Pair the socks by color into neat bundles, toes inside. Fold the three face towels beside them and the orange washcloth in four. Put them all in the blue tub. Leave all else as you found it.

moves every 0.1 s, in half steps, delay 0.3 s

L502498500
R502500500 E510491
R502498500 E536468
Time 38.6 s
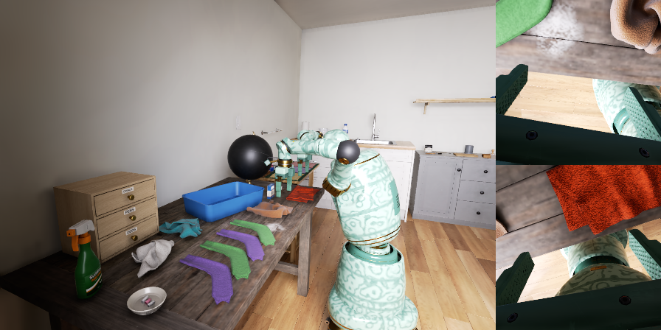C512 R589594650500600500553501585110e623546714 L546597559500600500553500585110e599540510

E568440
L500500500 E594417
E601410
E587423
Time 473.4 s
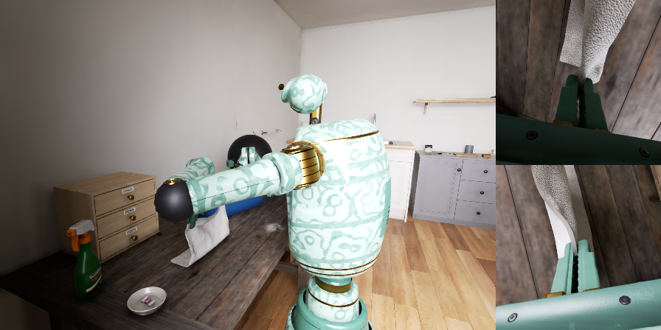C512 R480595523450581468418469548003e555592578 L454603472478596517586527456005e464550391

R545528478e540528486 L537528480
R529516486 L523516489
R511506495
L500500500
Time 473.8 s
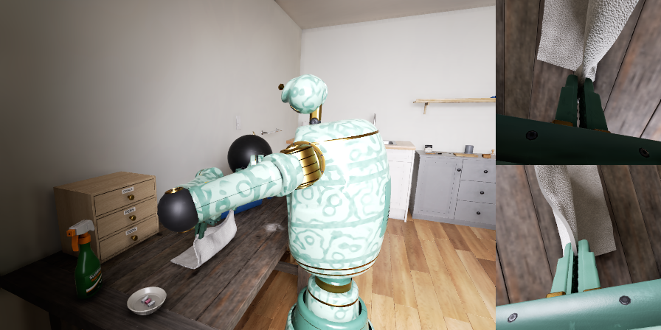C512 R489603519451581468418469548003e563598575 L462610468478596517586527457005e467554387

hold
hold
hold
R489504505498500490500 L493502503493500494500
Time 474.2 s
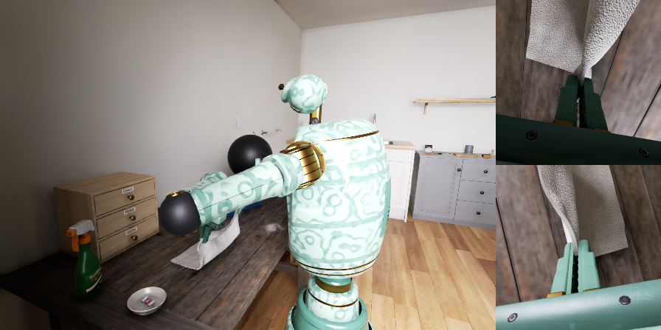C512 R492604517451581468418469548003e564599575 L464612467478596517586527457005e467554387

R478508510494500478500 L486504507487500486500
R475510512492500475500 L483506510487500482500
R477510513492498475500 L483506510488500484500
R479510512492498475500 L482504509486500485500
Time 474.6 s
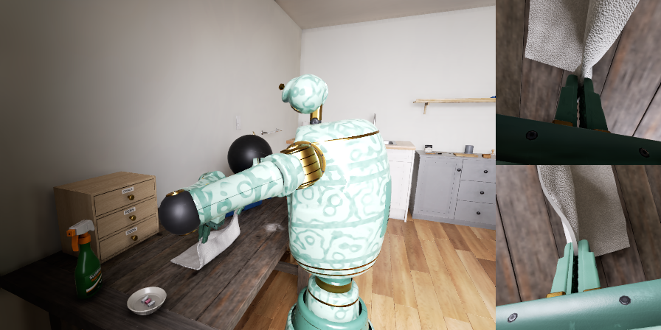C512 R489605518457584466416477548003e561597576 L462612468483598512587521456005e466554390

R478510510493500477500 L482506509487500482500
R477512511496500482500 L482508509488500479500
R475512512498500486500 L482510509489500477500
R477514513498502487500 L484510508489500477500
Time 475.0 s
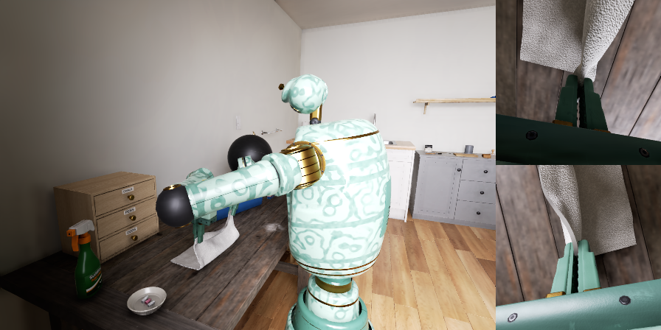C512 R484608521474588461413496548003e553592577 L458614470496600502589505455005e462553397

R477516511499502489500 L484510508489500477500
R477516511499500489500 L482512509488500475500
R478518510499500489500 L482514509488500475500
R478520510498502490500e483500484 L484516508490500478500
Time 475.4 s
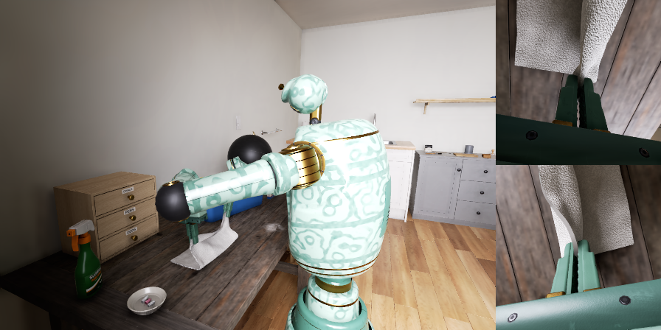C512 R479611524483590459413505549003e548589576 L454616472514599494588485455005e460553405

R478524510498504492500 L484518508491502482500
R480528509500502491500 L484522508493502481500
R479528512500502491500 L485524510492500479500
R481528511500504491500 L486524509491500480500
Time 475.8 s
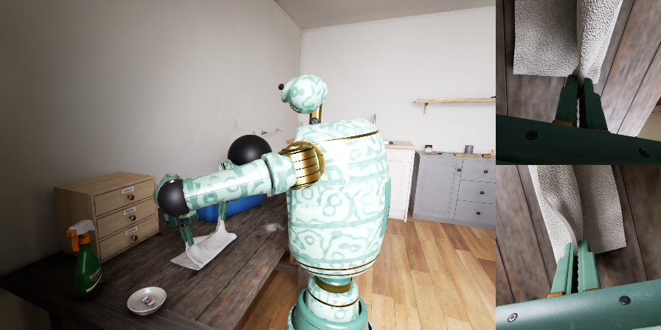C512 R474616526489590458414513549003e544588573 L450620474531594486584466457005e458555415

R483528510500504491500 L487522506490500483500
R486526507499502494500 L489522505494500487500
R487524504500502496500 L491522504496500491500
R489522505 L493522503497500493500
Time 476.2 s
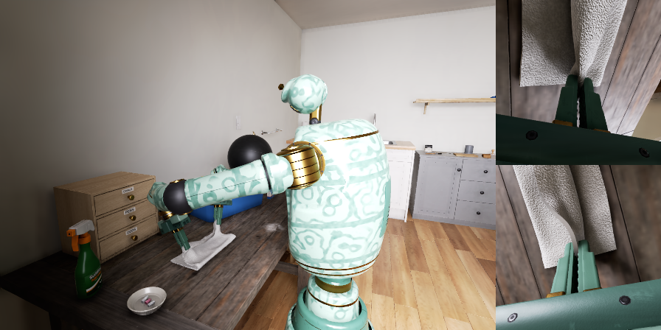C512 R469622528495591458416520551003e540588570 L447625475545587480577451460005e459558428

R489522505499502498500 L491520504497500493500
R491522504498502496500 L493520503497500493500
R493520503498502496500 L497518504497500493500
R496512502 L498510501
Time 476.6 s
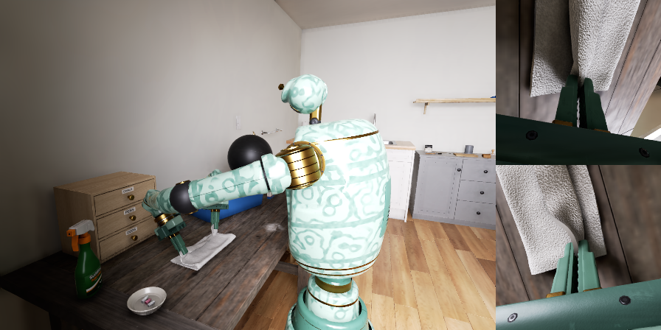C512 R466628530497590457417522552003e538588567 L444630476551583478574445461005e461561436

hold
R503500501502500499500
hold
L502500499499500498500
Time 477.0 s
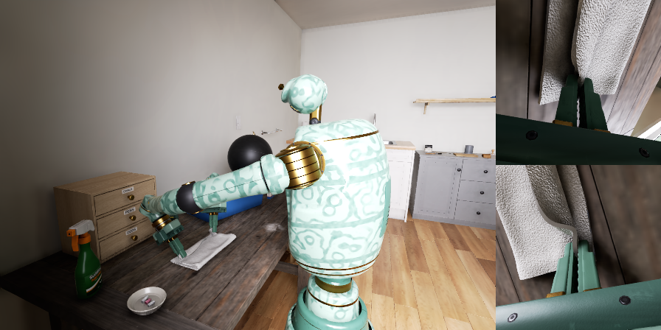C512 R465631530499590456418524552003e537588566 L444632477553581476572442462005e463563442

hold
hold
R500500500500500500509 L500496500500500500510
R500498500500500500521 L500494500500500500521
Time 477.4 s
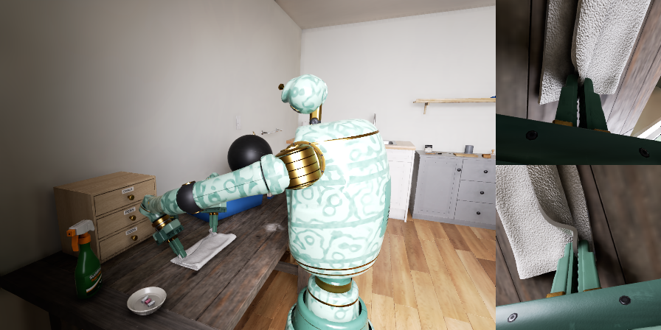C512 R465631530499590457418524552003e537587566 L444632477554581476572441462005e463563442

L500494500
L500496500501500502500
R498498501504502505500 L495498503504500509500
R493498503509506509500 L487500506507500514500
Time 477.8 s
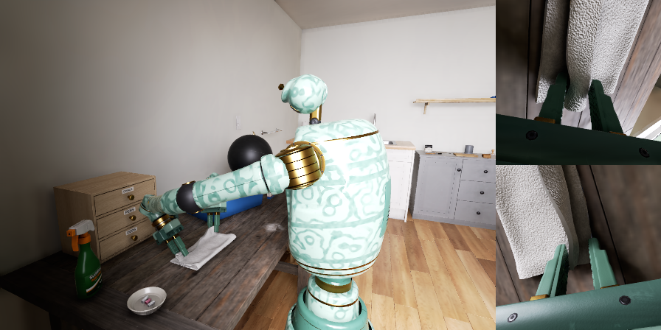C512 R465631530499590457418524552024e537587566 L444632477554581476572441462026e463563442

R489500505512506512500 L478500510507500519500
R485500505512506512500 L472500516508500521500
R485498505512506512500 L469500515509500520500
R485498505510506513500 L471502514509500518500
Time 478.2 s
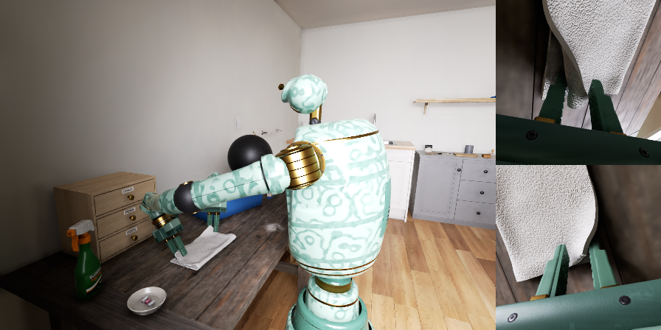C512 R464631531493592462419516556024e538588566 L441632478546586479577450460026e461562438

R489500505510506513500 L476502514509498518500
R494498505511506510503 L479498512509498520500
R497486504510508506500 L486488507507494519500
R499472503509512505500e501500502 L491476504507490519503e489478463
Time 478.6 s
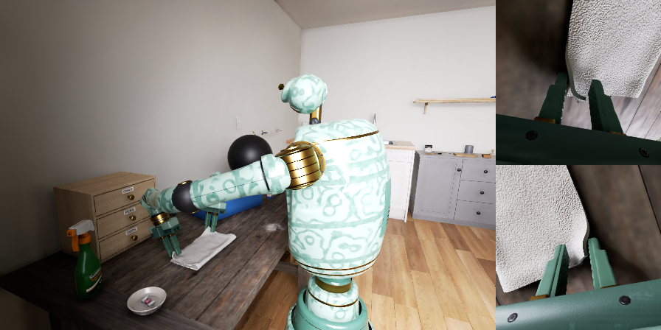C512 R461631533483594471421504561024e539589566 L435632482533593485583464457026e461561436

R503454505508514503500 L493464503506486517500
R507442506507514501503 L494454501504486518500
R510440506507514501500 L496452500504486518500
R511442508506514499504 L496456502505484515504
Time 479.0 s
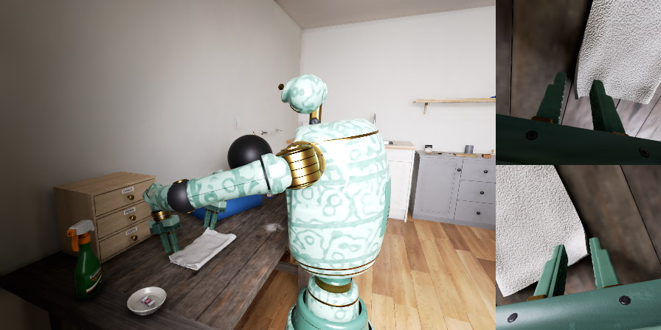C512 R460625533477595479426497567027e539589567 L432628483520598492590478462029e459557429

R515452508502518495500 L499464503503478512500
R519460511498522492504 L504472505501470506504
R527464514498524490500 L510476506500466504500
R535464517497524488504 L515476508499466503503
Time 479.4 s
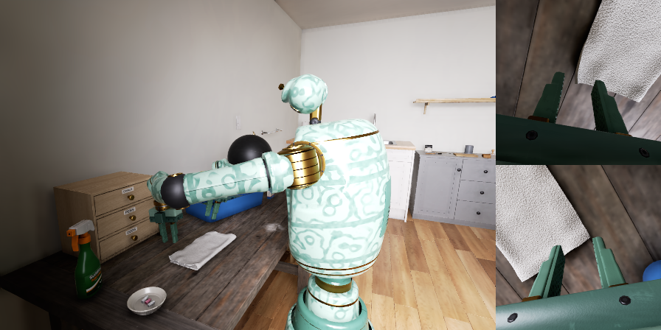C512 R463613535476596485434495575034e538584572 L431619483509600497596490474033e457552422

R539464521497524488500 L519476511499466503500
R546468527495524489504 L523478516500464504503
R554470530494524487500e524474546 L528480518500464504500
R558470532494524487504 L533480518500466504504
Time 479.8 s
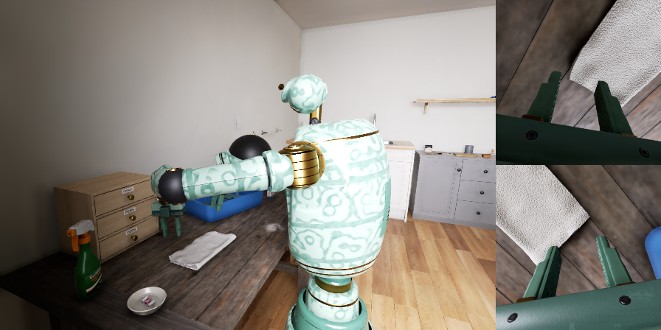C512 R470605539481597487449501586042e539578579 L434614485506600498600494499040e457548420

R563474534495524489500 L535484519499466503500
R567476539497526488504 L539488521499466503503
R573480541496524487500 L542490524500466504500
R569482538494522487500e556474544 L542492522500468504500
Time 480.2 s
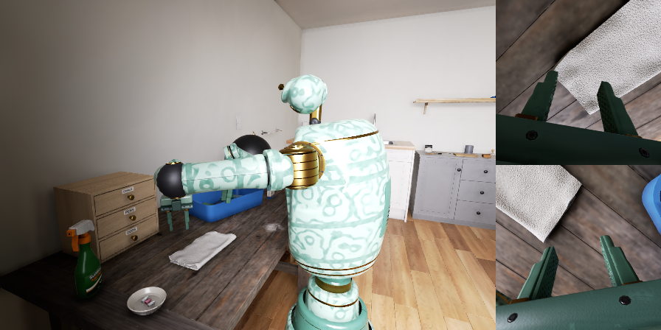C512 R482599545485598486466508594050e546572589 L440610489503600500596497526047e456544421

R546488522497514493500 L527494514501480502500
R517496507 L509498505500492500500
hold
R500500500499500498500
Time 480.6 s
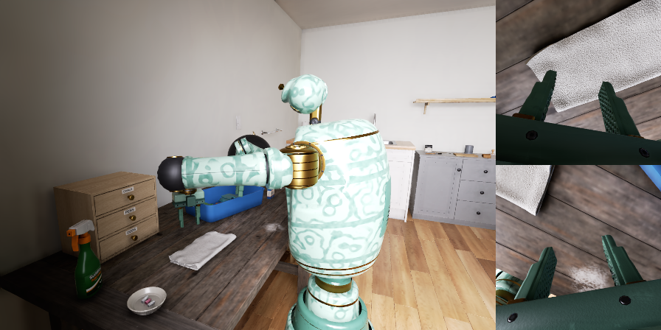C512 R495595553490598485482513598054e557567598 L448608494499600500589500546050e456541423

R504498503499502498500 L504498503500500500500
R511498508499510498500 L517500516500492500500
R517500516498518496500 L529504533498482501503
R519500522498522496500 L535508541498478501500
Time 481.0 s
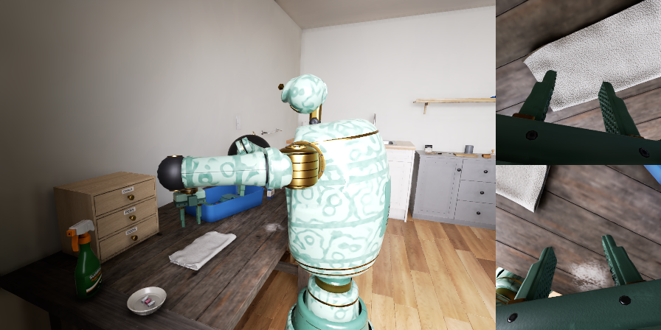C512 R496595553491598485483513598054e557566599 L448608494500600500588500547050e456541424

R519500522498522496500 L535510541498476501503
R518498516498522496500 L534510539498476501500
R518498514498522496500 L533510537498478501500
R516500515498522496500 L530512535498478501500
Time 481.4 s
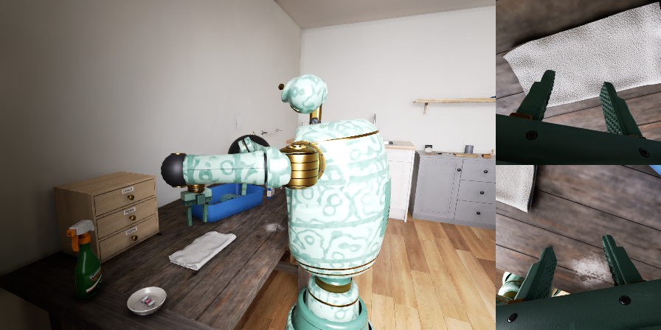C512 R499595557491598485498515599054e562564602 L455610502499600499580501561054e457540433

R512500512496522497500 L529514533498478501500
R511500510498520496500 L530516530499480503500
R511498508499520498500e513500505 L528518531499482503500
R511498508499518498500 L527520529498484501500
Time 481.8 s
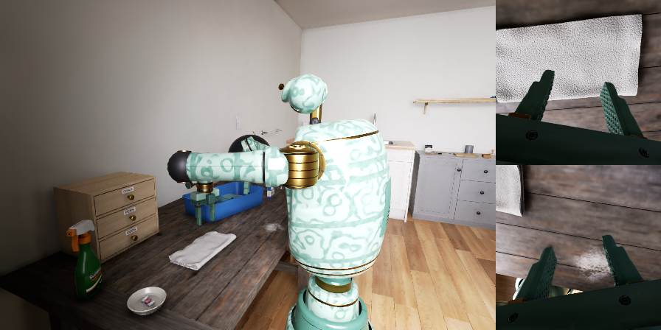C512 R502595560491598485515516597054e567562604 L461613510499600497568503573054e458540442

R510500506498518496500 L526522527496484502500
R508498507498518496500 L525524526497484504500
R507498506499518498500 L525526526499484503500
R508500503499518498500 L525528524499484503500
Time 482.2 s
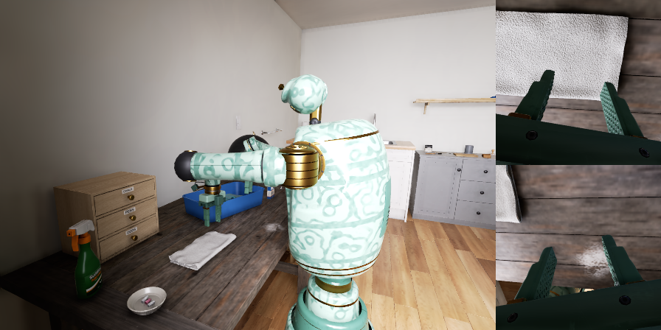C512 R505595562491598485529517594054e569562605 L467618517497600494558506582054e461542451

R505500502499516498500 L518526520499484503500
R503498501499510498500 L510516513498490501500
R502498499
L502500499
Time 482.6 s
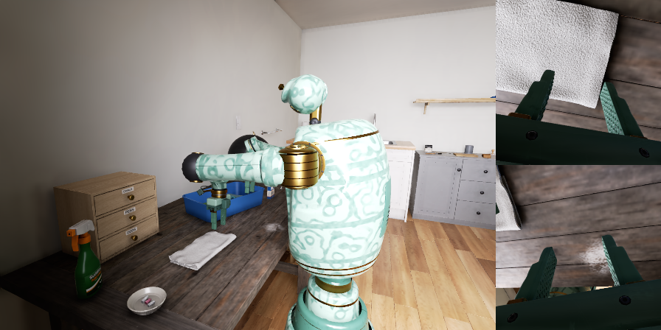C512 R506595563490598485542517589054e571560606 L472624522496600493547508588054e465545459

hold
L502502499
L500516500
L500530500
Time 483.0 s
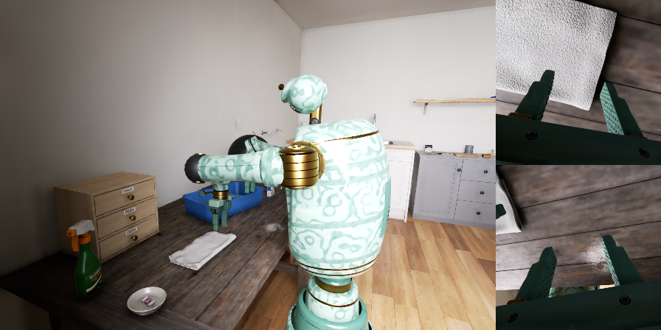C512 R506595563491598485543517588054e571560606 L472625522496600492546509589054e465546460

L500536500
L500536500
L500526500
L500518500
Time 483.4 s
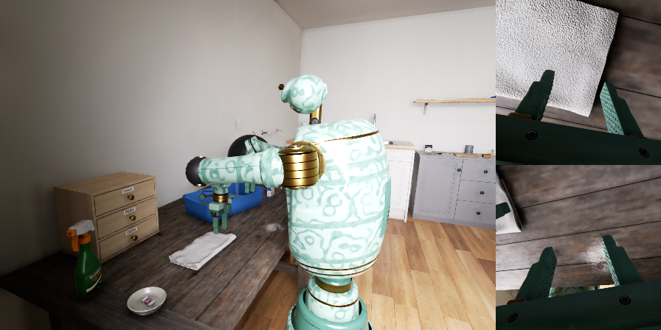C512 R506595563491598485543517588054e571560606 L472630523496600492546509588054e466550460

L502514499
L502514499
hold
L502508499500500500503
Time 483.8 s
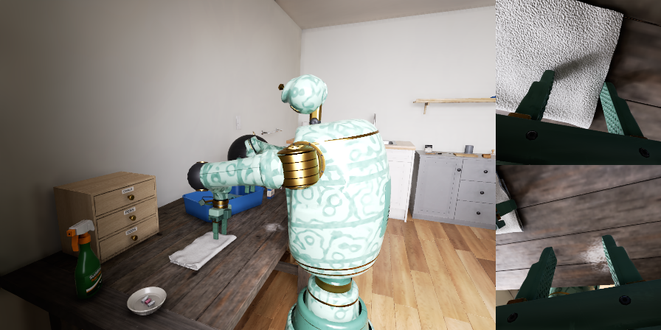C512 R506595563491598485543517588054e571560606 L472635523496600492546509588054e467553461

L500510500500500500503
L500506500500500500497
hold
hold
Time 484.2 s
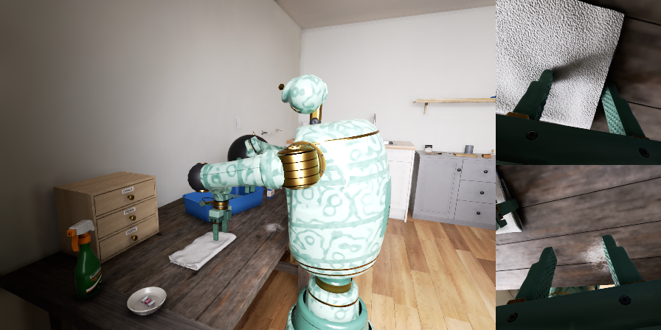C512 R506595563491598485543517588054e571560606 L472636523496600492546508589057e467554461

hold
hold
L502504499500500500496
hold
L503504501502500499497
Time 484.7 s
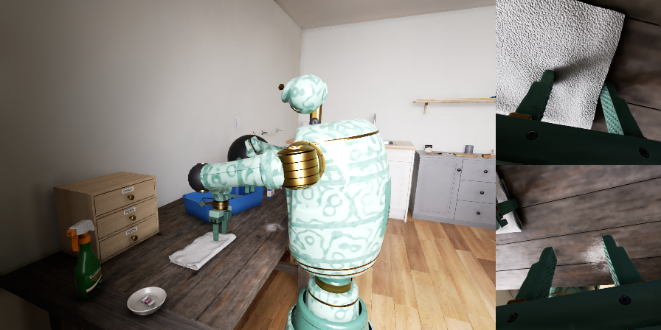C512 R506595563491598485543517588054e571560606 L472636523496600492546509588054e467553461

hold
hold
hold
L502504499502500499496
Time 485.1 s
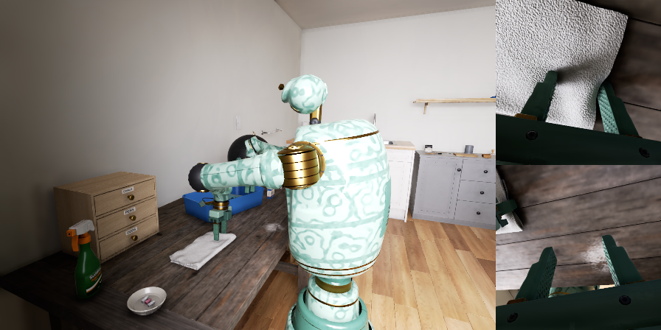C512 R506595563491598485543517588054e571560606 L472636522495600492546509588048e467553461

hold
L501504502501500497496
hold
L503504501
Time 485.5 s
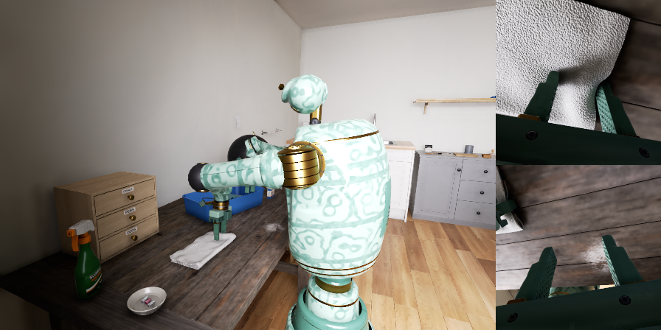C512 R506595563491598485543517588054e571560606 L472636522495600492546509588044e467553461

hold
L502504499502500499496
hold
L503504501502500499496
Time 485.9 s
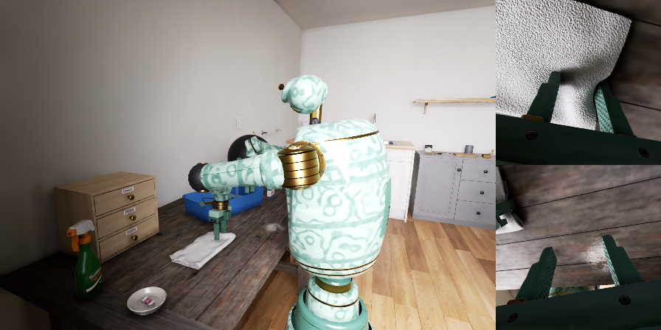C512 R506595563491598485543517588054e571560606 L472636522496600492546509588040e467553461

hold
L503504501500500500497
hold
L503504501502500499496
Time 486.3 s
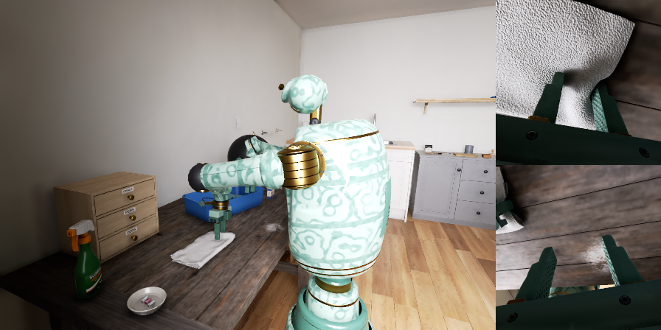C512 R506595563491598485543517588054e571560606 L472636522496600492546509589033e467553461

hold
L502504499502500499496
hold
hold
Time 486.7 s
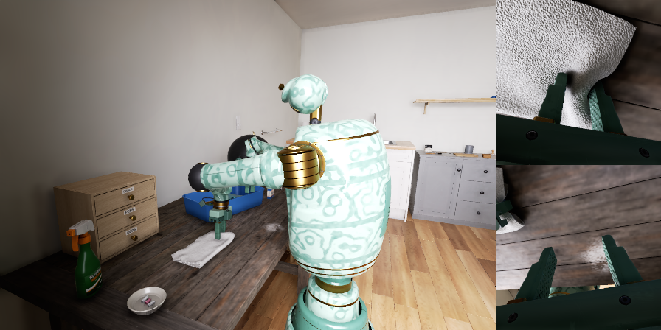C512 R506595563491598485543517588054e571560606 L472636523495600492546509588027e467553461

hold
L503506501501500497496
hold
L503506501500500500496
hold
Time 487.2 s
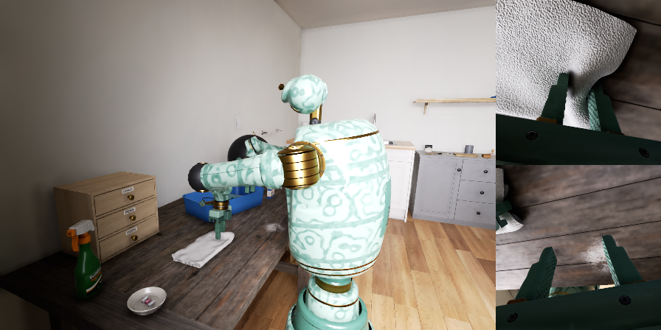C512 R506595563491598485543517588054e571560606 L472636522496600492546509588020e467553461

hold
hold
L502506499501500497496
hold
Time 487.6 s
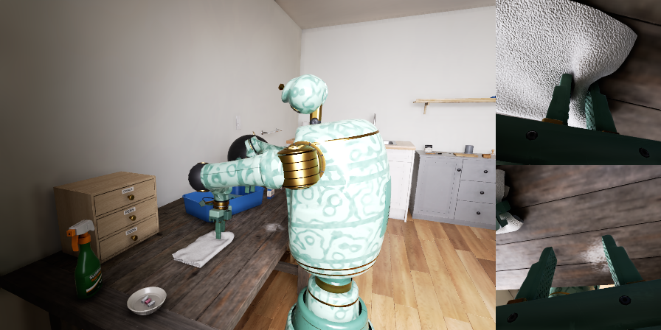C512 R506595563491598485543517588054e571560606 L472636522495600491546510588017e467553461

L503506501502500499496
hold
L503506501502500499497
hold
